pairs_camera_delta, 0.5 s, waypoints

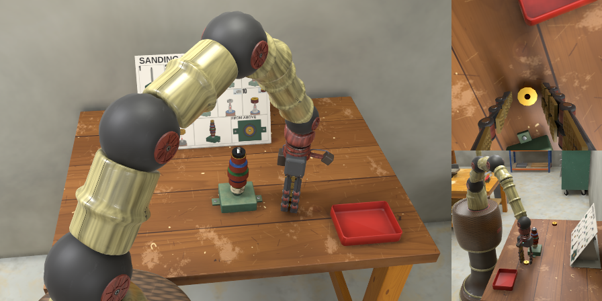R 181 133 1328, -1 77 64, -19 63 -76, 50. Camera 1783, 1 -77 -64

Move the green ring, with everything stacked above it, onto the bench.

position x=-23 y=-120 z=-96 rotation rx=-0.6 ry=+26.9 rz=+22.2 grip=+26
